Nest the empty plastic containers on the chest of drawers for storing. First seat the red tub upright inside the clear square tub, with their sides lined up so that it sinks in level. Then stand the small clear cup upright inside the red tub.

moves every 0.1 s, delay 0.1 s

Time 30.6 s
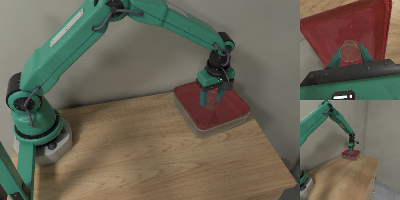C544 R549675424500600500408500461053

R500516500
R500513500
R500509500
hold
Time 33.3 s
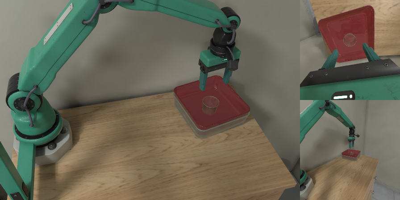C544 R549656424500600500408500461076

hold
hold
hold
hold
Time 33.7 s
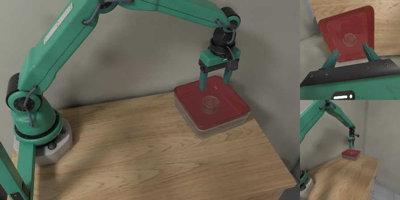C544 R549656424500600500408500461076

hold
hold
hold
hold
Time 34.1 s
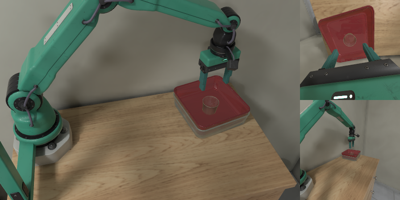C544 R549656424500600500408500461076

done
